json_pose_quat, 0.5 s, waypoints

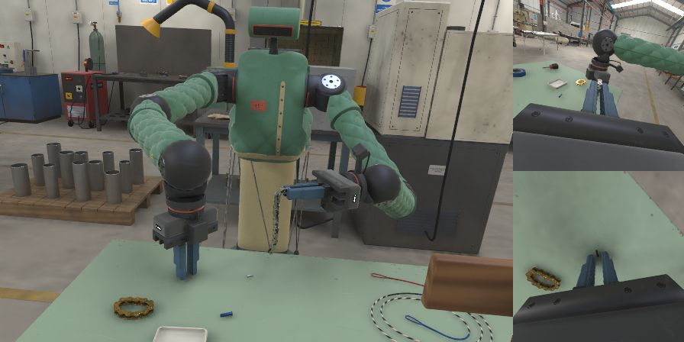R 1064 -101 14, 0 -1 -100, -76 65 0, 14. L 986 87 157, 42 -91 0, -91 -42 0, 8. Camera 1645 60 409, -95 -6 -31, -8 100 5
{"right": {"position": [1.064, -0.101, 0.014], "rotation": [0.002, 0.419, -0.908, 0.002], "gripper": 0.014}, "left": {"position": [0.986, 0.087, 0.157], "rotation": [0.382, 0.595, -0.379, 0.597], "gripper": 0.008}}

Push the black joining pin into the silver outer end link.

{"right": {"position": [1.065, -0.101, 0.013]}, "left": {"rotation": [0.381, 0.595, -0.380, 0.597], "gripper": 0.000}}
